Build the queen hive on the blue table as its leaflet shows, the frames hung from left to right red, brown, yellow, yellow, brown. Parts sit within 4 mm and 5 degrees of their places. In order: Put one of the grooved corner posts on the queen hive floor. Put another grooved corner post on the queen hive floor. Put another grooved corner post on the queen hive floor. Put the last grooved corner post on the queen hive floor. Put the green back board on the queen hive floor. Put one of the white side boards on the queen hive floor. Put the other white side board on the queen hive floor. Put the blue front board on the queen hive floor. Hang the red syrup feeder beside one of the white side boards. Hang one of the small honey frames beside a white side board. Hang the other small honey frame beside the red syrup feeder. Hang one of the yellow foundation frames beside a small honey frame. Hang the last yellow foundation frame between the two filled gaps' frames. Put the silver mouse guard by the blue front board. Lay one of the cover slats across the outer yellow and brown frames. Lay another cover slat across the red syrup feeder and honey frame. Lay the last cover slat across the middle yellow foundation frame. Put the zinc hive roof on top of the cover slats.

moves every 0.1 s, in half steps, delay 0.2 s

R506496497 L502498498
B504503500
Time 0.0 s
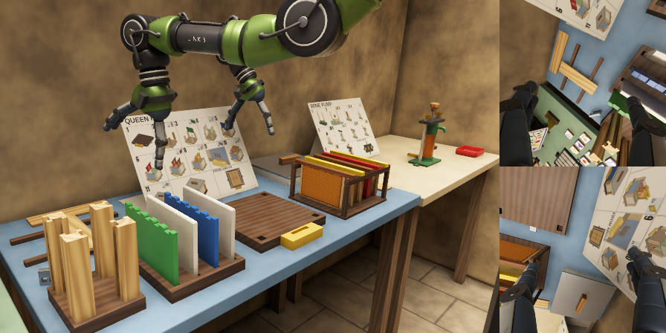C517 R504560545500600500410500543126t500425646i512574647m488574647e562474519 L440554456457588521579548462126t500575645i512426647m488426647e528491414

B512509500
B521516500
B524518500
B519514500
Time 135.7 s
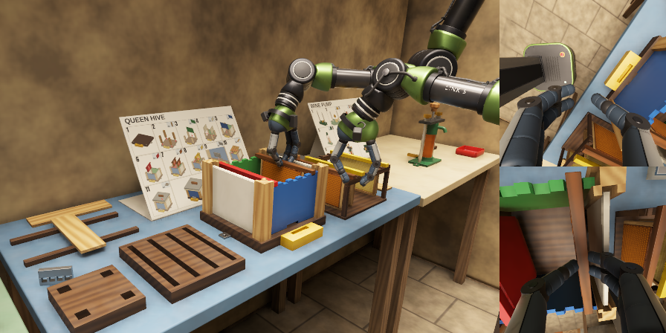C517 R527575504507600505573492568011t500487645i512514646m488515646e623510510 L566571461504600494407506537024t500521645i512480647m488480647e636515393

hold
hold
R502500500t500507498i500494498m500494498
Rt500501500i500501500m500500501
Rt500499500i500502500m500502500
Rt500498500i500502500m500502500
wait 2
R502488498t500500499 L499496506500496500500
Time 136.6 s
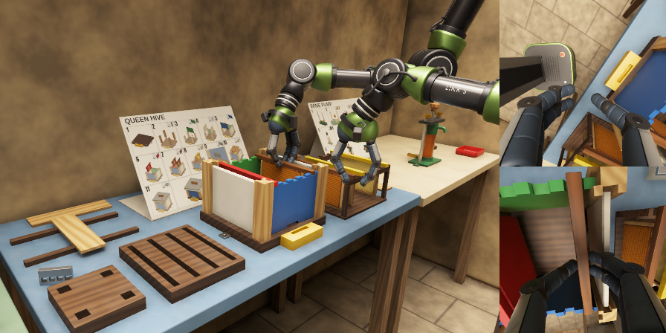C517 R527575504507600505573492568015t500484645i512516646m488516646e623510510 L566571461504600494407506537024t500521645i512480647m488480647e636515393

R502468498 L498488518500488498500
R508450503t500498500i500503500m500502500 L494480538500476496500
R515440513t500497500 L493472556501466494500
R535450531t500496501m500502500 L491466571501458494500
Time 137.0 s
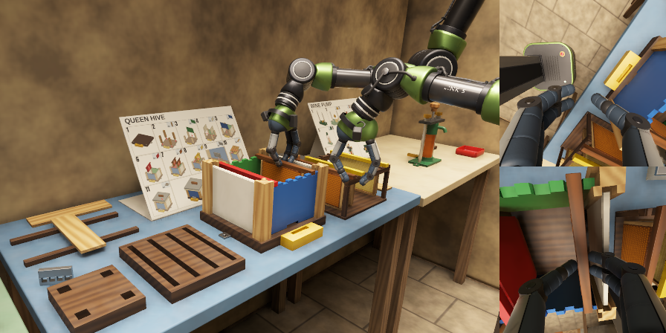C517 R527572504506600505573492568016t500484644i512517646m488517646e623510510 L566570463505600494406507533024t500521645i512480647m488480647e634515395

R557468554498500500500m500502500 L490464579501454494500
R582488572i500501500 L492468586501452494500
R595500583498498502500t500499500 L492474588501450494500
R602508586498498502500t500499500 L494482590502450496500
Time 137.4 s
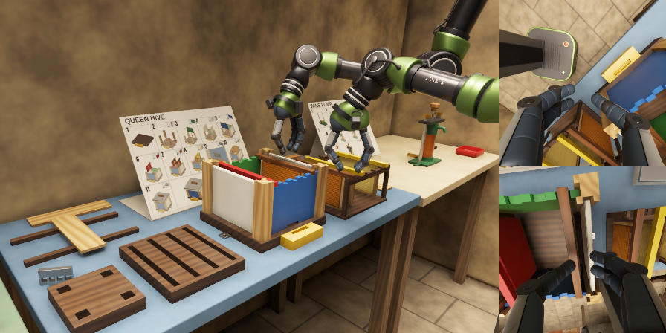C517 R535565511506600504573492568022t500480645i512519646m488519646e631512512 L564565476511599497401511507024t500521645i512480647m488480647e625515407

R604510588 L493490592502450498500
R606512588 L495500594502450500500
R606512586500500500500 L493510596502450502500
R606512586500500500500 L493520598502450502500
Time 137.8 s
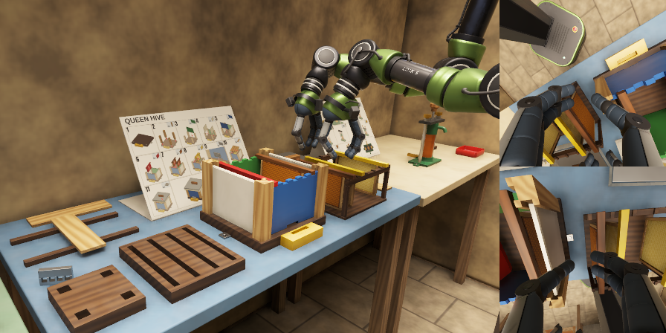C517 R550566524505600503573494569023t500479645i512520646m488520646e645515512 L563563490513599501403513481024t500521645i512480647m488480647e617513421

R606512586 L493530600502450504500
R605512584500498502500 L493536600500452504500
R603512580 L493542598500452504500
R590510569 L494538582500458504500
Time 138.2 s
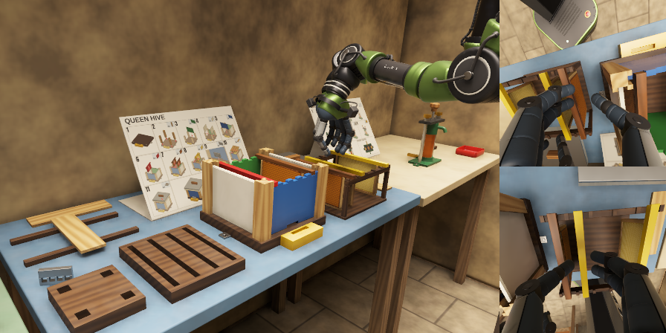C517 R568568539505600503573495569024t500479645i512520646m488520646e655516509 L561567507511599505412512454024t500521645i512480647m488480647e610507438

R571506553500500500500 L496532560500466504500
R547502533 L499520536500478502500
R527500515 L498510516500488502500
hold
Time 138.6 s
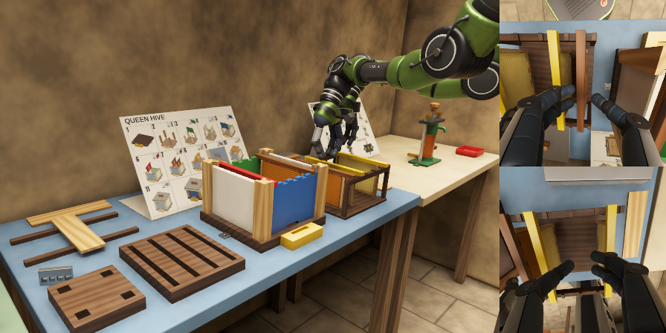C517 R582570551503600502572496569024t500479645i512520646m488520646e659515506 L560573521507600506425509435024t500521645i512480647m488480647e605497453

hold
hold
L502498498
L502502498
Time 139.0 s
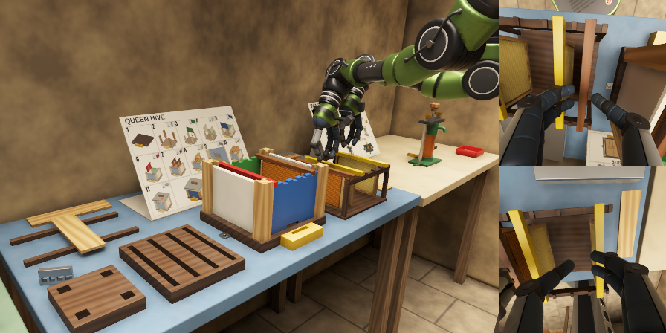C517 R584570552503600502572496569024t500479645i512520646m488520646e659515505 L560574522507600506427509432024t500521645i512480647m488480647e604496454

L502516498
L502534498
L502544496
L502544496
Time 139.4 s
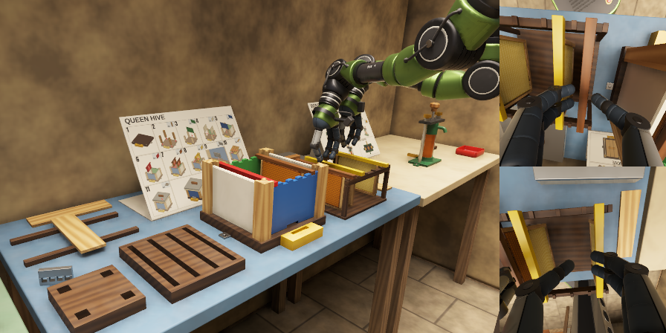C517 R584570552504600502572496569024t500479645i512520646m488520646e659515505 L560576522506600506427509432024t500521645i512480647m488480647e604495455

L502530496
hold
L502504496
L502500496t500496500i500505500m500505500
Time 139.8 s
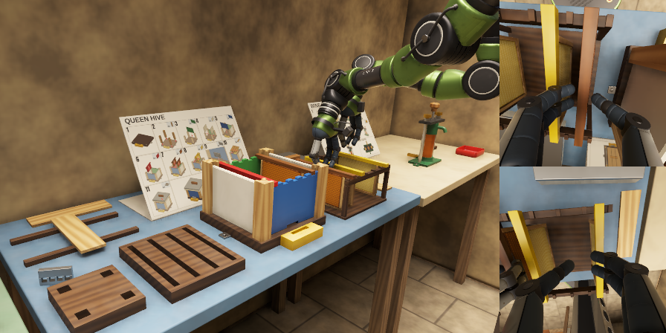C517 R584570552504600502572496569024t500479645i512520646m488520646e659515505 L560582522507600506427509432024t500521645i512480647m488480647e603493457

Lt500495500
Li500506500m500506500
Lt500495500i500506500m500506500
Lt500495500i500506500m500506500
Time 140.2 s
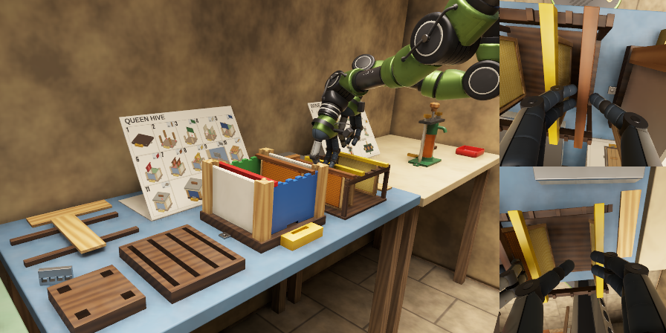C517 R584570552504600502572496569024t500479645i512520646m488520646e659515505 L560583522506600506427509432016t500517645i512484647m488484647e603493457

Lt500499499i500502499m500502499
Lt500494497i500506497m500506497
Lt500488494i500510495m500510495
L500496498t500484493i500512495m500512495
L500480498
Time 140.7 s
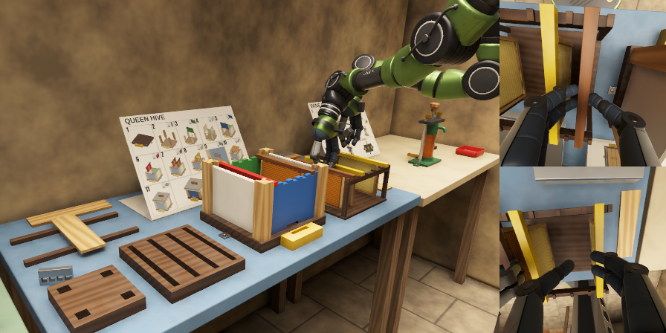C517 R584570552504600502572496569024t500479645i512520646m488520646e659515505 L560583522506600506427509432012t500516645i512487647m488487647e603493457

L502460498
L502434498i500512495
L502412498m500512495
L502396498
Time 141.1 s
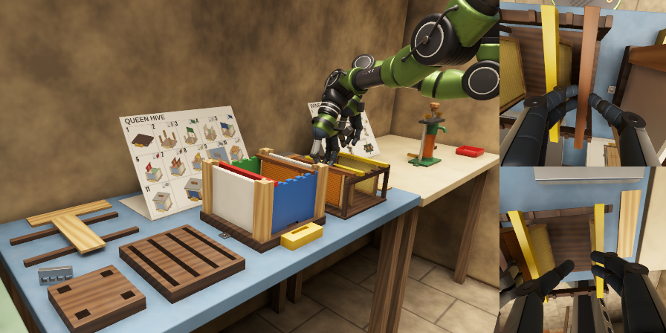C517 R584570552504600502572496569024t500479645i512520646m488520646e659515505 L560579522506600506427509432011t500515645i512487646m488487646e604495455

L502392498
L502394496
L502400498
L500416498
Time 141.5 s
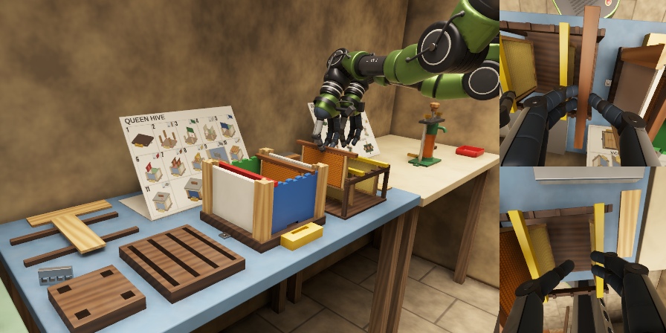C517 R584570552504600502572496569024t500479645i512520646m488520646e659515505 L560561522506600506427509433011t500515645i512487646m488487646e606498452

L500436498
L500462496
L502480496
hold
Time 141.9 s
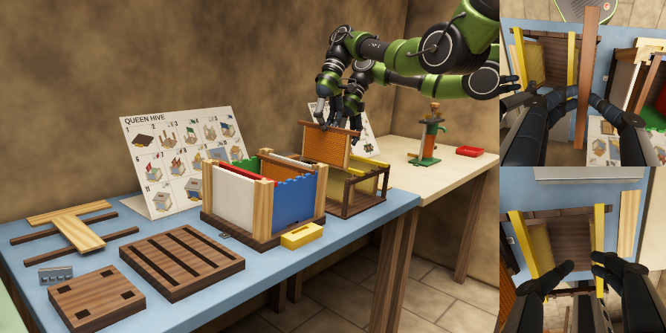C517 R584570552504600502572496569024t500479645i512520646m488520646e659515505 L560550522506600506427509432011t500515645i512487646m488487646e605498452

L502496498
hold
hold
L485486487
L468474475
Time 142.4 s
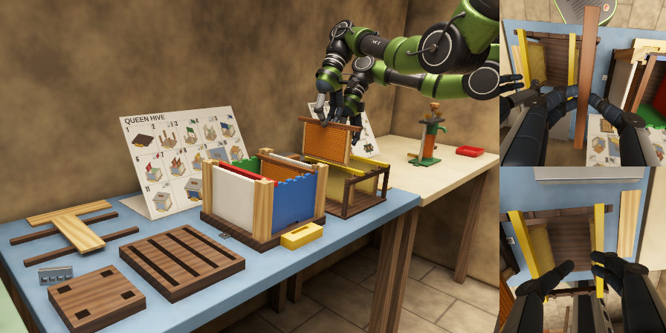C517 R584570552504600502572496569024t500479645i512520646m488520646e659515505 L560549522506600506427509432011t500515645i512487646m488487646e605498452

L440460454500498498500
L421452440
L404452429
L395458422
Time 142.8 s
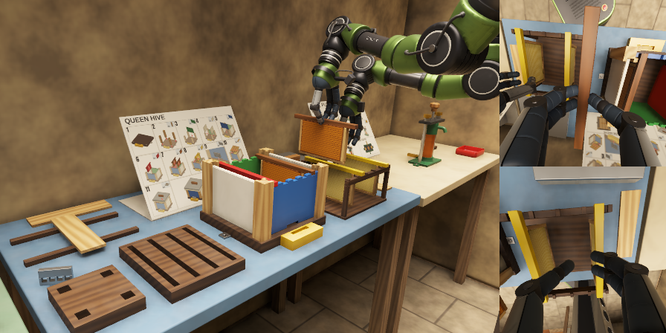C517 R584570552504600502572496569024t500479645i512520646m488520646e659515505 L554545518507600506427509432011t500515645i512487646m488487646e602498450

L391472417
L389482417
L389492417
L387498417500500502500
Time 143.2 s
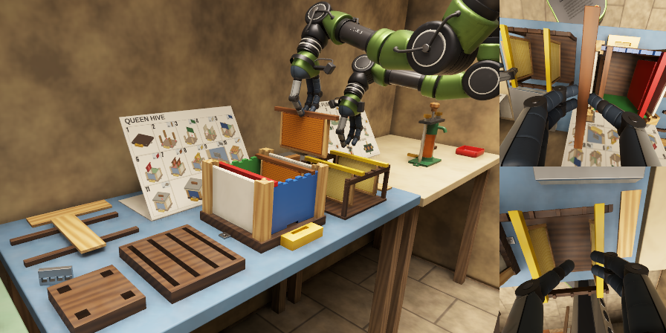C517 R584570552504600502572496569024t500479645i512520646m488520646e659515505 L536539505508600506427510432011t500515645i512487646m488487646e595498445

L391502419
L401508424
L423528440
L450550457
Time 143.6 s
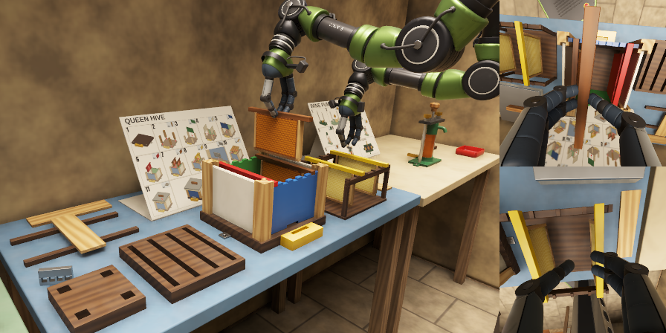C517 R584570552504600502572496569024t500479645i512520646m488520646e659515505 L517539492508600506427510432011t500515645i512487646m488487646e586496441

L474578475
L491594489500500502500
L500606496
L502606498
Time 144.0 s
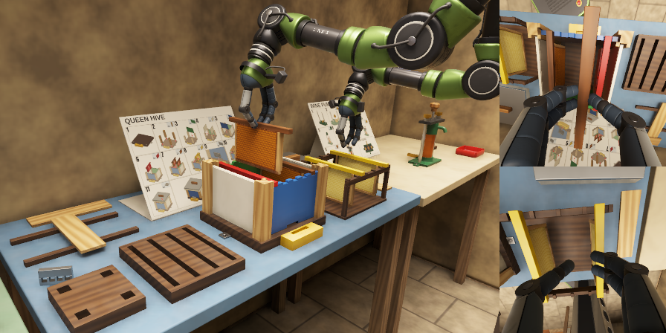C517 R584570552504600502572496569024t500479645i512520646m488520646e660515505 L508549486508600506427510432011t500515645i512487646m488487646e584496439

L502590498500500502500
L502568498
L502540498
hold
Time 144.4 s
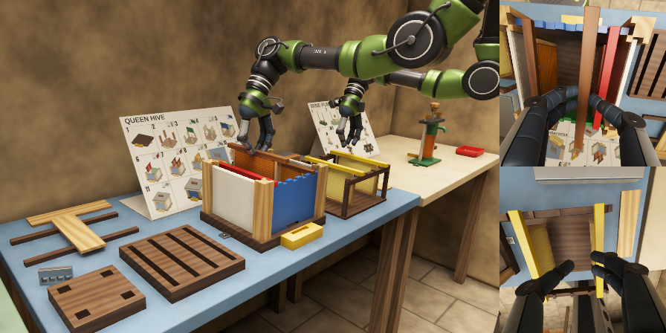C517 R584570552504600502572496569024t500479645i512520646m488520646e659515505 L508567486507600505427509432011t500515645i512487646m488487646e583495440

hold
hold
hold
hold
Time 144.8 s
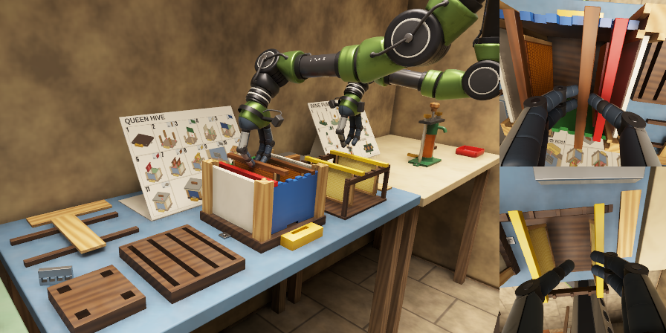C517 R584570552504600502572496569024t500479645i512520646m488520646e659515505 L508570486507600505427509432011t500515645i512487646m488487646e582494440

L502500496
L500504496
L503512494
L500516496
L502520496
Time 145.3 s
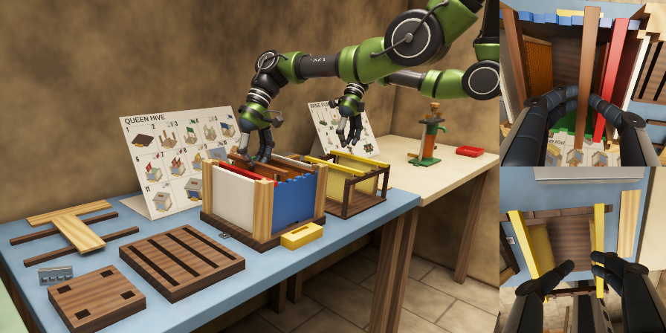C517 R584570552504600502572496569024t500479645i512520646m488520646e659515505 L508571486507600505427509432011t500515645i512487646m488487646e582494440

L502520498
hold
L502506498
hold
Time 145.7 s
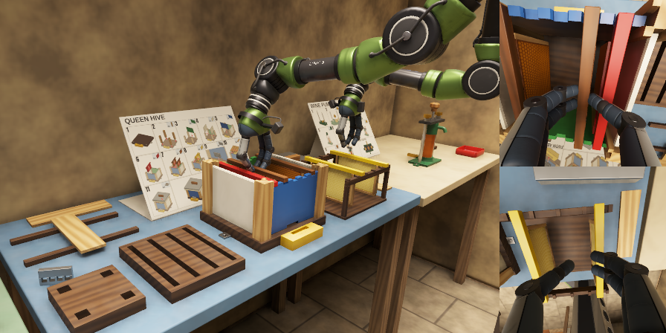C517 R584570552504600502572496569024t500479645i512520646m488520646e659515505 L508575485507600505427509432011t500515645i512487646m488487646e581493441

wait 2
Lt500493498i500506498m500506498
Lt500501500i500501500m500501500
Lt500502500i500499500m500499500
Lt500503500i500498500m500498500
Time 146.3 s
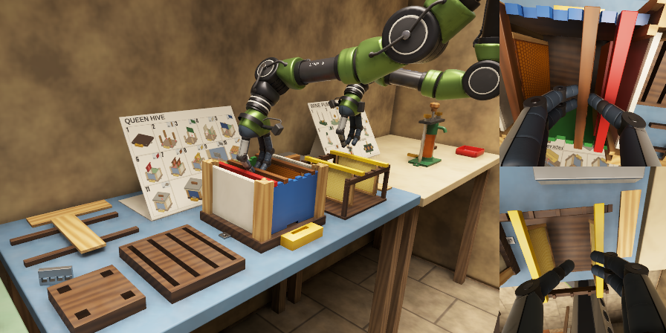C517 R584570552504600502572496569024t500479645i512520646m488520646e659515505 L508575486506600505427508432012t500515645i512486647m488486647e581493441

Lt500502500
hold
R508500499 L500490496
R518504502502502498500 L500472496t500503501
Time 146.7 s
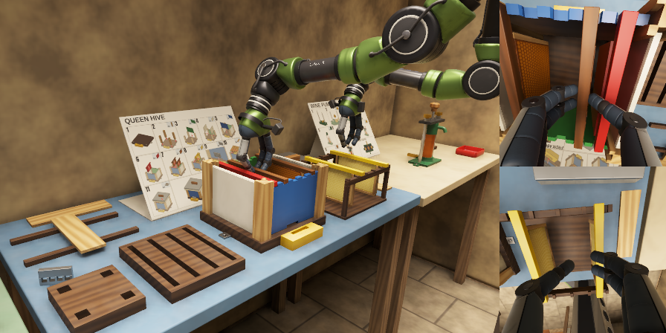C517 R584570552504600502572496569024t500479645i512520646m488520646e659515505 L508575486506600505427508432014t500516644i512484647m488484647e581493441

R534508503 L501454494500498500500t500511501i500491500m500491500
R546512506504502496500 L497442490500496498500t500519501i500483500m500483500
R550514507506500497500 L490444477498488496500t500525501i500476500m500475500
R546514506506500497500 L476458458496480496500t500519500i500479500m500479500
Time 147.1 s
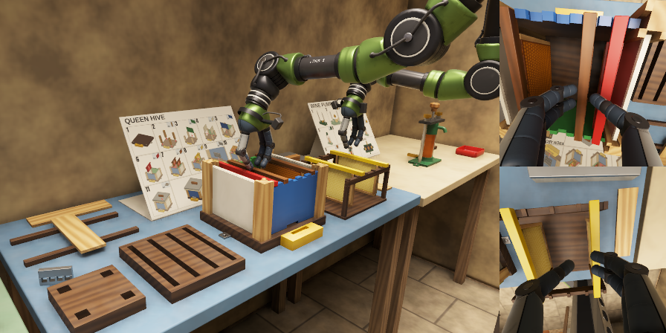C517 R589572553505600503573494568024t500479645i512520646m488520646e661515503 L508568485507600505428509431038t500529646i512474647m488474647e583495440

R532510505 L462474436495470493500
R516506502502502498500 L449484419493464491500
L443488404493460489500
L442486396493460489500
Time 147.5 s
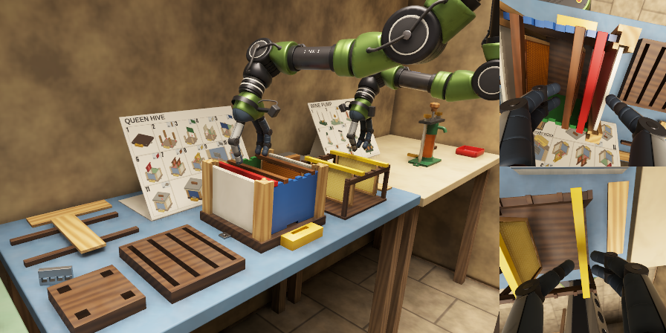C517 R594574554506600506573492568024t500479645i512520646m488520646e663515500 L502563476509599504439509421069t500544645i512458647m488458647e577492438

R502498498 L444486394493460491500
L450486397493462493500
L458486410493466493500
L469488427494474495500
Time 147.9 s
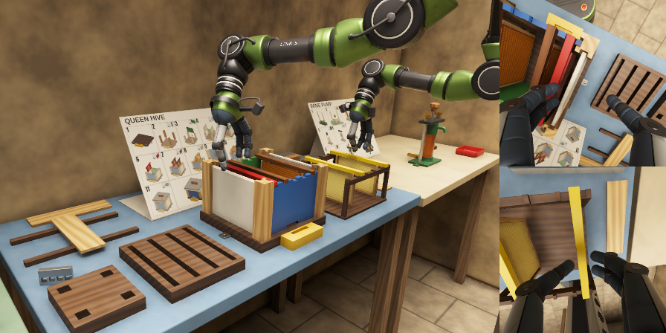C517 R594574554507600506573491568024t500479645i512520646m488520646e664515500 L492561460514599503459509409070t500544645i512457647m488457647e566485435

L481490450496482496500
L491494473
hold
L502498496
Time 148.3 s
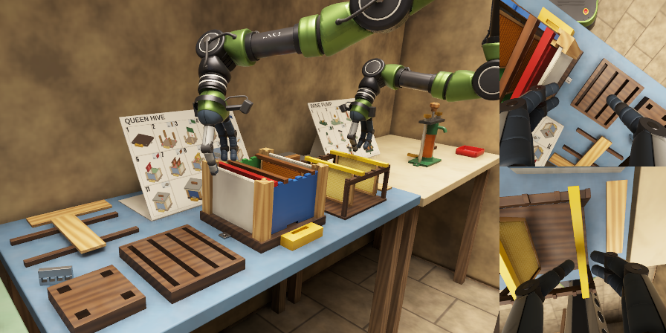C517 R594574554507600506573491568024t500479645i512520646m488520646e664515500 L488560450517599503471507404070t500544645i512457647m488457647e560478432

hold
hold
hold
hold
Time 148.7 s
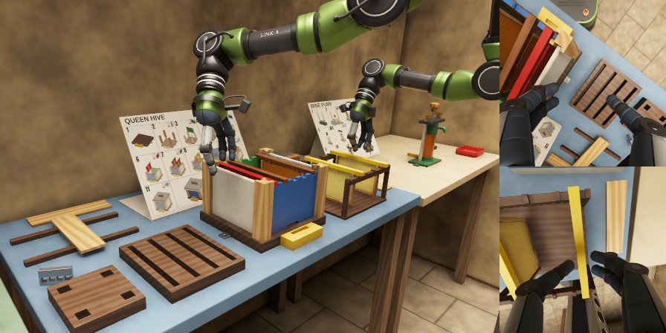C517 R594574554507600506573491568024t500479645i512520646m488520646e664515500 L488560450517599502472507404070t500544645i512457647m488457647e559478432

hold
hold
hold
R502518498
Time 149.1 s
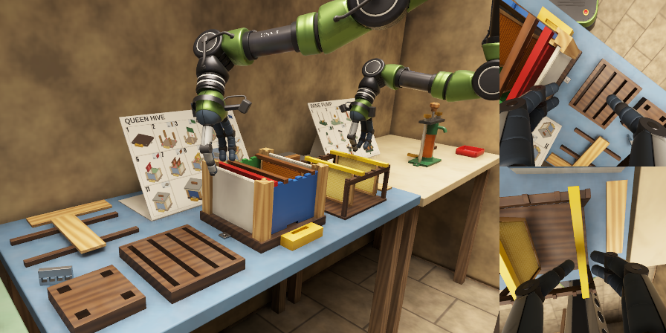C517 R594574554507600506573491568024t500479645i512520646m488520646e664515500 L488560450517599502472507404070t500544645i512457647m488457647e559478432

R502536498
R502548496500498500500
R502546496
R502532496
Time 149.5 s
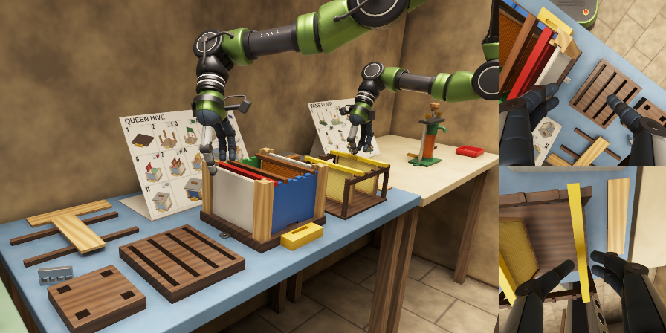C517 R594579554507600506573491568024t500479645i512520646m488520646e663515500 L488560450517599502472507404070t500544645i512457647m488457647e559478432

R502516498
hold
Rt500504500i500496500m500497500
Rt500505500m500496500
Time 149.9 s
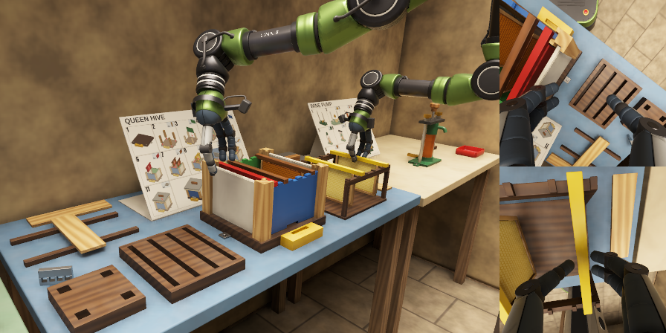C517 R594583554507600506573491568024t500479645i512520646m488520646e663515501 L488560450517599502472507404070t500544645i512457647m488457647e559478432

Ri500496500
Rt500505500i500495500m500496500
Rt500505500m500496500
Rt500499500i500498500m500496500
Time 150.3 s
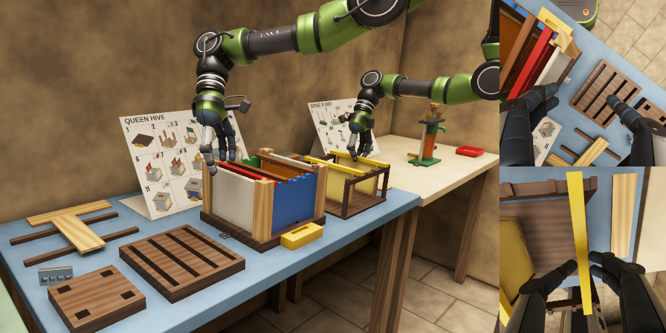C517 R594583554506600506573491568014t500484646i512515647m488516646e663515501 L488560450517599502472507404070t500544645i512457647m488457647e559478432

Rt500503499i500498499m500498499
Rt500509496i500493497m500494497
Rt500516493i500489496m500491496
Rt500516493i500488496m500489496
R500496498i500488495
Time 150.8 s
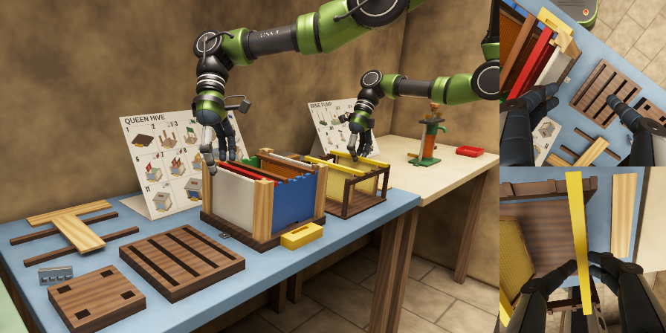C517 R595583554507600506573491568012t500486645i512514646m488514646e663515501 L488560450517599502472507404070t500544645i512457647m488457647e559478432

R500480498
R500462498
R502436500 L504498496
R502416500
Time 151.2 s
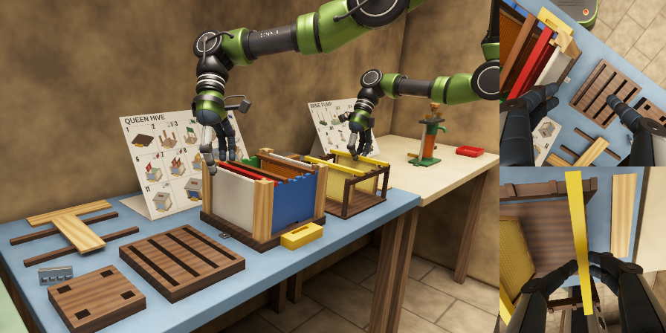C517 R594580554506600506572491568011t500486645i512514646m488514646e663515500 L488560450517599502472507404070t500544645i512457647m488457647e559478432

R502400500
R502394498
R502394498
R502400498
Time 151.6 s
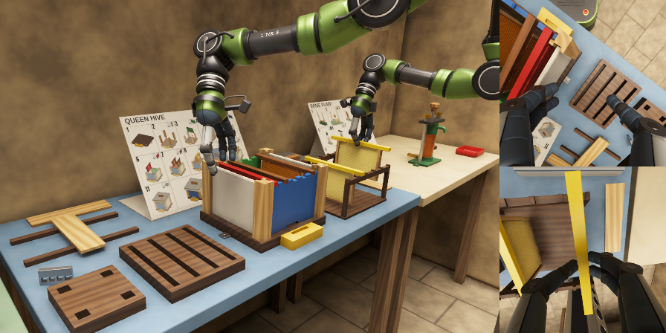C517 R594563554506600506573491568011t500486645i512514646m488514646e664515500 L488560449517599502472507404070t500544645i512457647m488457647e559478432

R502418498
R502440498
R502464498
hold
